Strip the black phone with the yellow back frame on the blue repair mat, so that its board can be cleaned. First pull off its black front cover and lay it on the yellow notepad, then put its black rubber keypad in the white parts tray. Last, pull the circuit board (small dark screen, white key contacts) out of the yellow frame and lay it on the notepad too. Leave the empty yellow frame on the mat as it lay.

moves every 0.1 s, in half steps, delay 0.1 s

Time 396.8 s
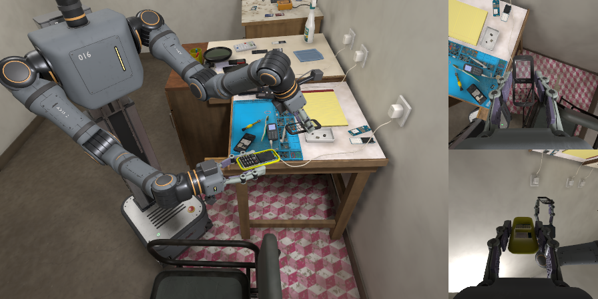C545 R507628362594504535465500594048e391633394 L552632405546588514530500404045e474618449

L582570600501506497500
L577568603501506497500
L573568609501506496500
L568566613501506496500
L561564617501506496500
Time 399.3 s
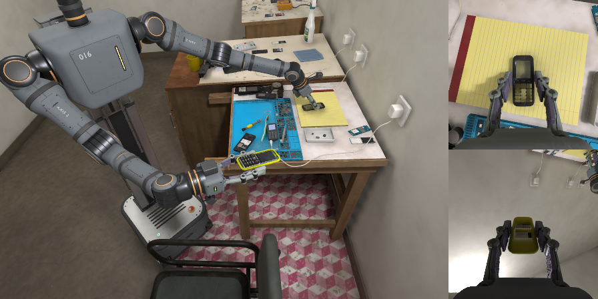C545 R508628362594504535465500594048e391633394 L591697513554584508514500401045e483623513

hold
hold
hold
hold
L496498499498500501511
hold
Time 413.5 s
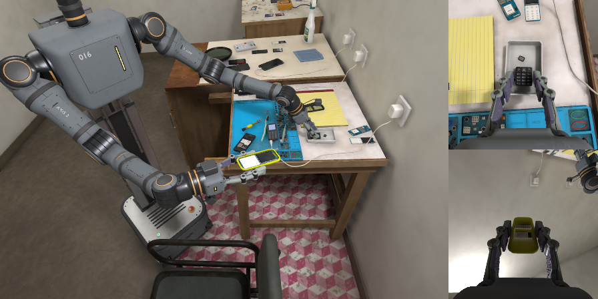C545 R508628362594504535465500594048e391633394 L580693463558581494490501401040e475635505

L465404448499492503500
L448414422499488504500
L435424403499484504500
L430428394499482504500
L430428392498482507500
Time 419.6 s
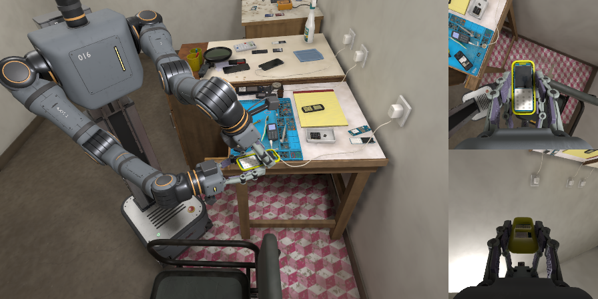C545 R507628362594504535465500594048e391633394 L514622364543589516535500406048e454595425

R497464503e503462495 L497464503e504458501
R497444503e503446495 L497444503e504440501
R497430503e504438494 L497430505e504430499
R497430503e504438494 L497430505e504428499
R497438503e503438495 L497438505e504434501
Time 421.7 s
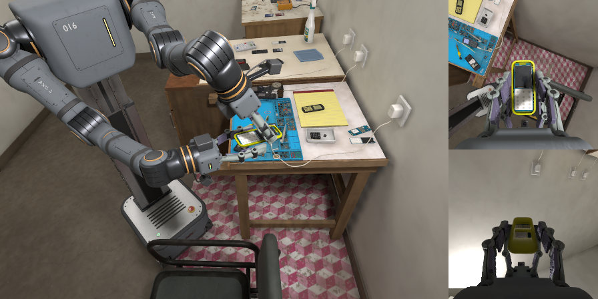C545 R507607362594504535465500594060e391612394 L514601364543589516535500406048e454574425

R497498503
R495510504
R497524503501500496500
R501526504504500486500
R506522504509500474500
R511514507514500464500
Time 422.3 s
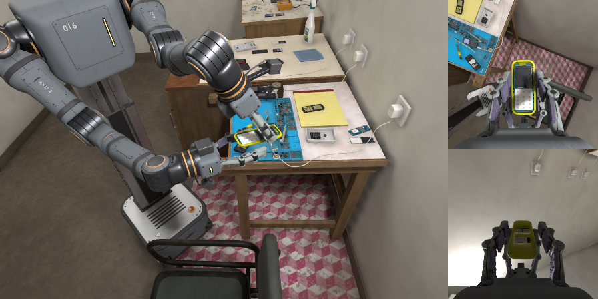C545 R508610362594497535465500594060e391612394 L514601364543589516535500406048e454574425

R513510506514500460500
R512506505514500464500
R509504503511502469500
R503500503508502480500
R499498503
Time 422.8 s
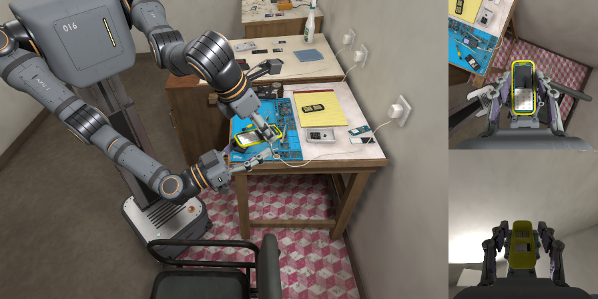C545 R511612363590473534465500594060e395606389 L514601364543589516535500406048e454574425

hold
R495496504499500498460
R495496504500500500460
R495496504500500500460
hold
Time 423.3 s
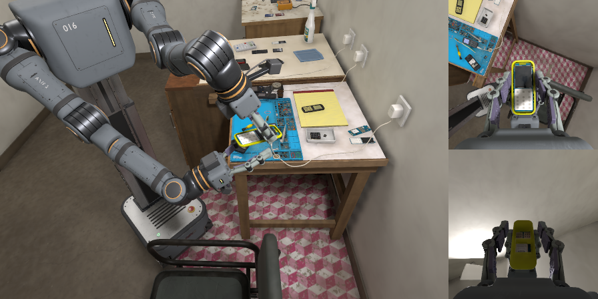C545 R511612363590471533465500594051e395604388 L514601364543589516535500406048e454574425

R495496504500500500460
R495496504500500500461
hold
hold
hold
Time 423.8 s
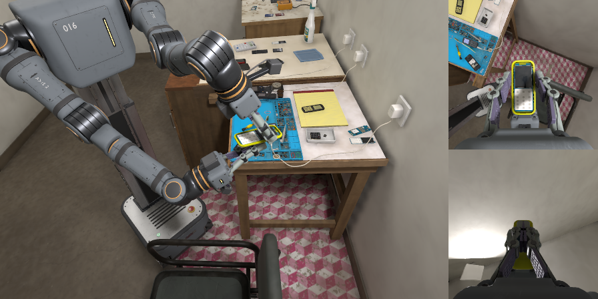C545 R511612363590471533465500594000e395605388 L514601364543589516535500406048e454574425

R497490503
R497486505
R497482505
R496480506
R497480505
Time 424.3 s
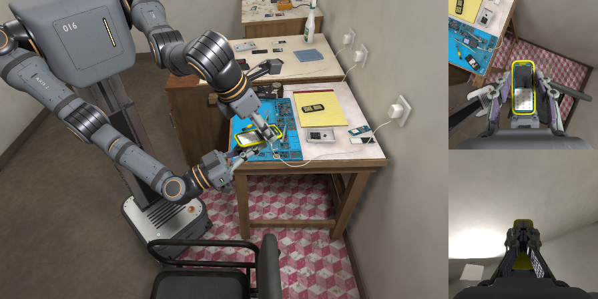C545 R511611363590471533465500594000e395605389 L514601364543589516535500406048e454574425

R497482505
R497486503
R497486503
R497488503
R497486503
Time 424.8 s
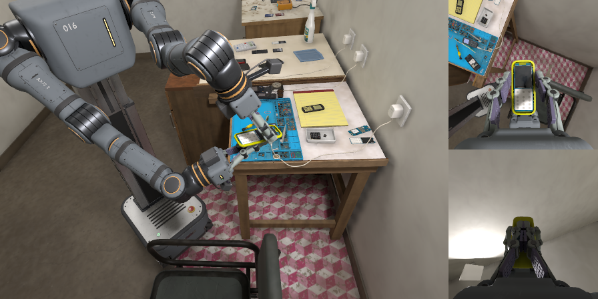C545 R511609363590471533465500594000e395606390 L514601364543589516535500406048e454574425

hold
R497486503
hold
hold
hold
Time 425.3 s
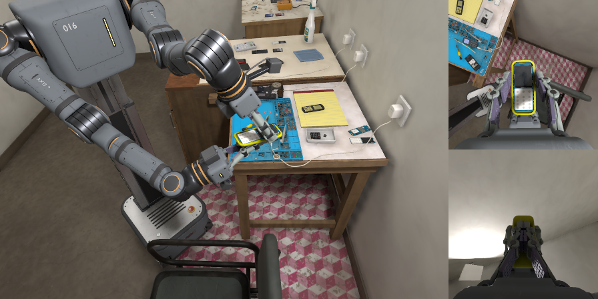C545 R511608363590471533465500594000e395606390 L514600364543589516535500406048e454574425

R496492506
R497490505
R497488505
R497486505
hold
hold
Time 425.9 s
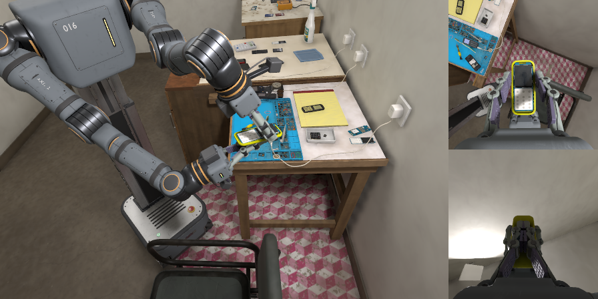C545 R511607363590471533465500594000e395607391 L514600364543589516535500406048e454573425

R497488505
hold
hold
hold
R497498503
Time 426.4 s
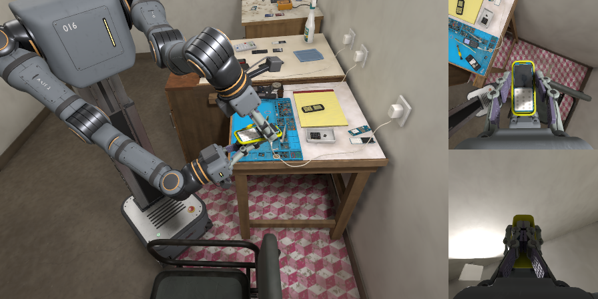C545 R511607363590471533465500594000e395607391 L514600364543589516535500406048e454573425

R495506504
R494518502
R492526502 L500504506
R485538500 L510500518
R474542498 L524494534
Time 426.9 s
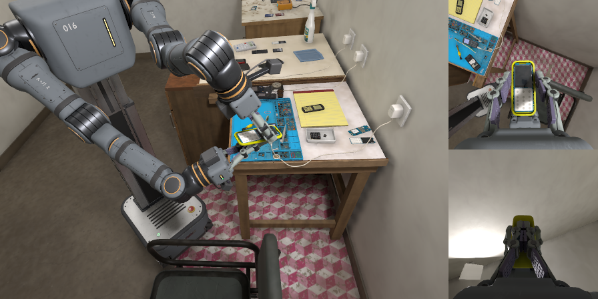C545 R510611362590471533465500594000e395606389 L515601365543589516535500406048e454575425

R443540491 L547492561
R411536484 L564494582
R383536476 L572510601
R371534476 L571530610
R366534476 L556560610501500497500
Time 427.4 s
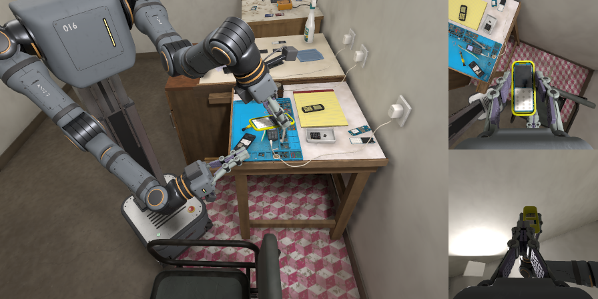C545 R495618359590471533465500594000e383618393 L526602379542589515534500406048e460586431

R373532476499498498540 L542582604
R395526479499498498540 L530598600503502497500
R422518485499498498540 L525606597503502497500
R453510492501500497540 L522608596503502497500
R476504497500500500540 L522608596501502496500
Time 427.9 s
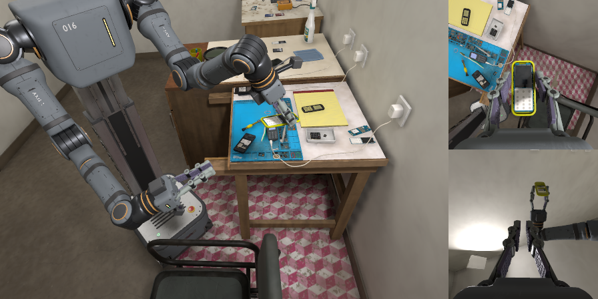C545 R475624354590471534465500594024e369626394 L534621399544588515533500406048e461607446

R492500501500500500540 L521608598
R496498501500500500540 L517606600501502497500
R498498501500500500540 L512602603503502497500
R498498501500500500540 L509598606
L504594610501502497500
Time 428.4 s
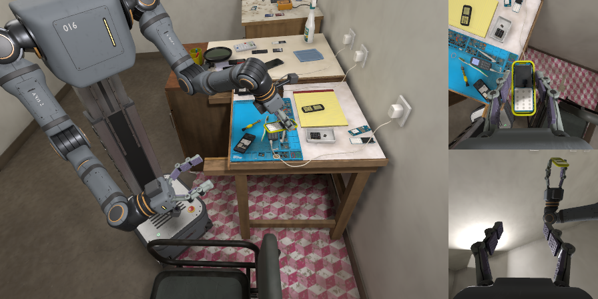C545 R475624354590471534465500594094e369626394 L537642419546587516532500405048e459622466

L501588613501502497500
L494584619501502497500
L491580623501502497500
L485574624
L482568628501502497500
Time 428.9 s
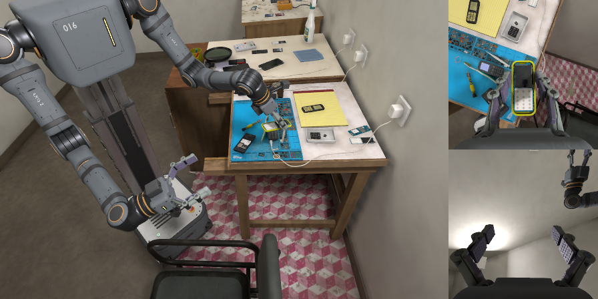C545 R475624354590471534465500594106e369626394 L536661445548586515531500405048e456628494

R496496501 L476562629
L473558631501502497500
L469554632
L467552634502502499500
L465550633502502499500
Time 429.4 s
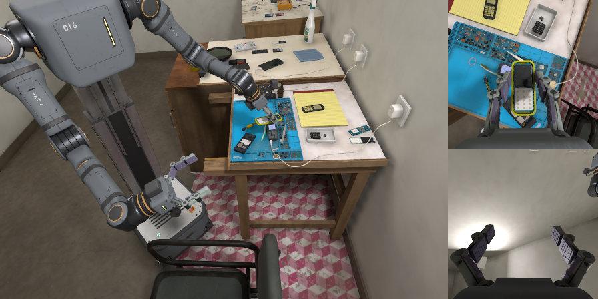C545 R475624354590471534465500594106e369626394 L531673472550585515529500404048e456619526

L465548633
L465548633502502499500
L465548633
L465548633502502499500
L464548631500502500500
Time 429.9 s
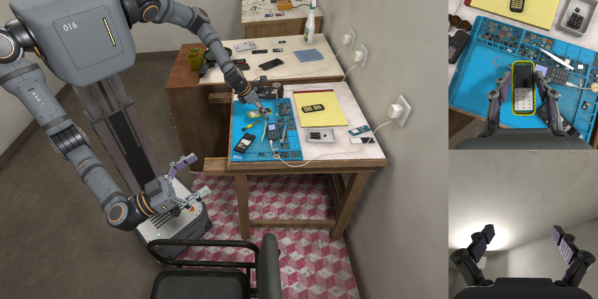C545 R475624354590471534465500594106e369626394 L525683496552584515528500404048e463592548

L466552622500502500500
L467556607
L476558577
R496498501 L485556545
L491546518
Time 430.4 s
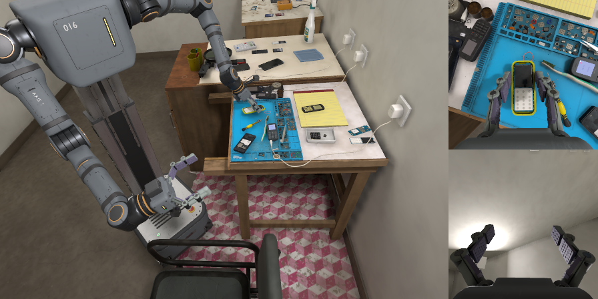C545 R475624354590471534465500594106e369626394 L520694515552584515527500404048e462585552

L494532502
L495518497
hold
hold
hold
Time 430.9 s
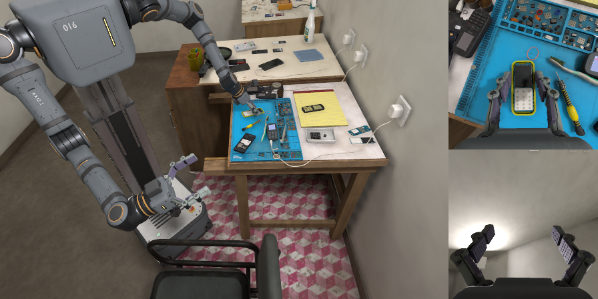C545 R474624354590471534465500594106e369626394 L520699515552584515527501404048e454593552

L498500501
hold
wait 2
R497498499
R497500497
hold
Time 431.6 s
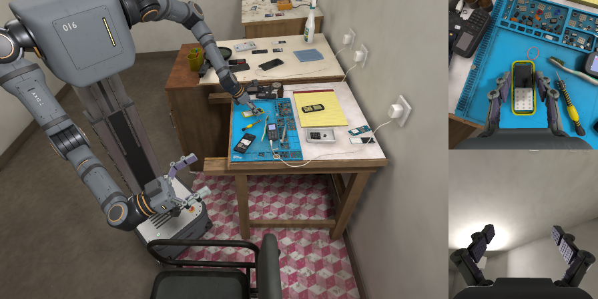C545 R475624354590471534465500594106e369626394 L520699515552584515527501404048e454594552

R497498499
hold
hold
L498500501498500501510
L498500501500500500508
hold
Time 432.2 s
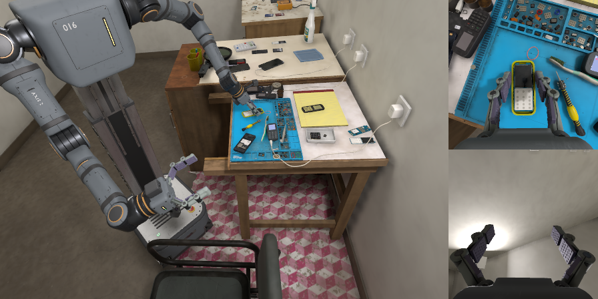C545 R475624354590471534465500594106e369626393 L520699515552584515527500404048e454594552

hold
hold
hold
L496494499499500496500
L492488501501500491500
L490484501504500486500
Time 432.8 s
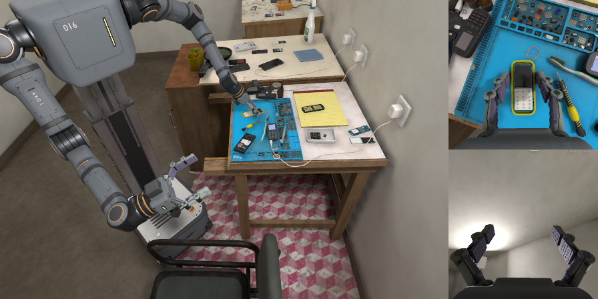C545 R475624354590471534465500594106e369626393 L520699515553584515527500404056e454594552

L488482502505500484500
L489484499503500484500
L492488501
hold
hold
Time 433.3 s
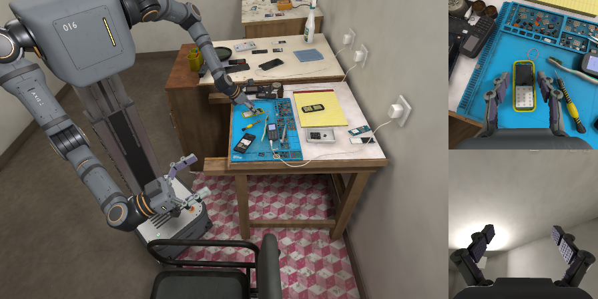C545 R474624354590471534465500594106e369626393 L518696515560578517527500404056e451595553

hold
hold
L498496501500500500487
hold
hold
L498498501
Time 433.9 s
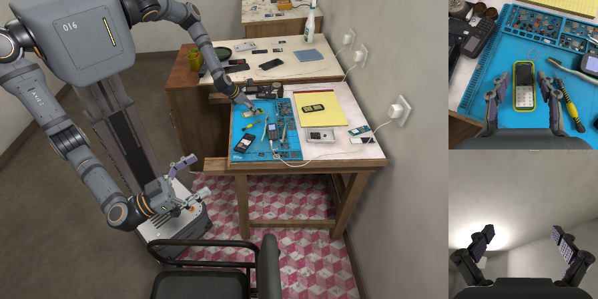C545 R475624354590471534465500594106e369626393 L518696515560578517527500404046e451594553

hold
hold
L497500499
L497504499
L498506501
L496506501
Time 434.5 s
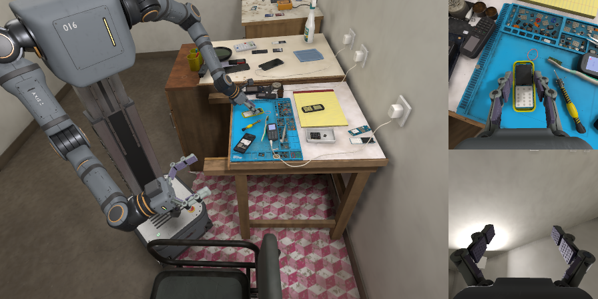C545 R475624354590471534465500594106e369626393 L518697515560578517527500404043e450596553

L496504501
hold
hold
L498502501
hold
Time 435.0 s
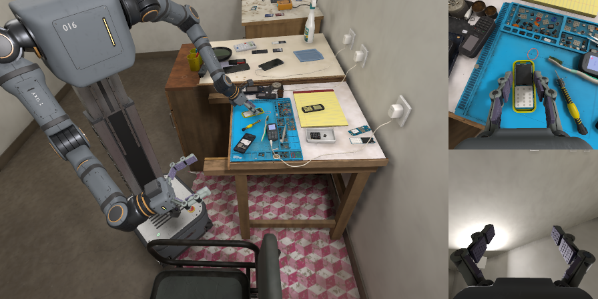C545 R474624354590471534465500594106e369626393 L518697515561578517527500404043e449597552

hold
L498500501
L498498501
hold
hold
hold
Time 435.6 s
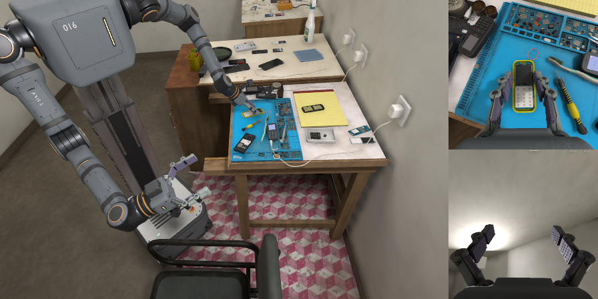C545 R475624354590471534465500594106e369626393 L518697515560578517527500404043e449596552

L498498501500500500490
hold
hold
hold
hold
L498498501500500500496
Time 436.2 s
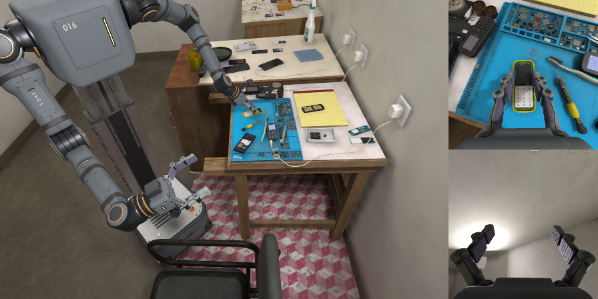C545 R474624354590471534465500594106e369626393 L518697515560578517527500404036e450596552

hold
L498494501
L498488501
L499478503
L498468501
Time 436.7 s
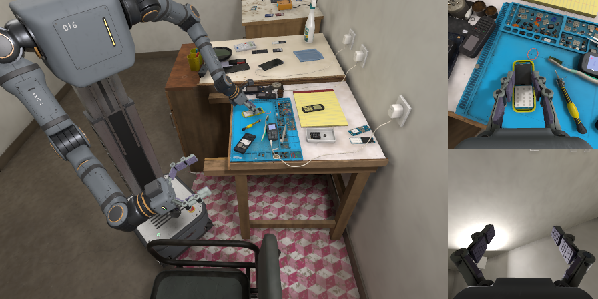C545 R475624354590471534465500594106e369626393 L518696515560578517527500404034e451594553

L498464501
L497466499
L497476499
hold
hold
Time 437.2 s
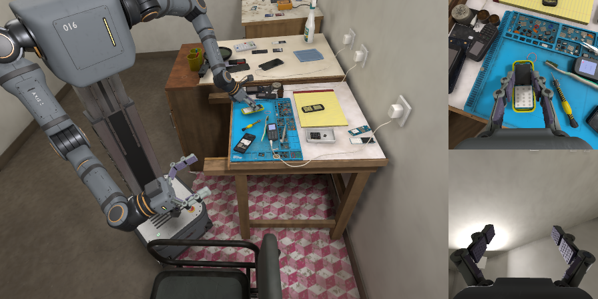C545 R475624354590471534465500594106e369626393 L518691515560578517527500404034e460585553

hold
hold
L498496501
hold
L498500501
L498510501
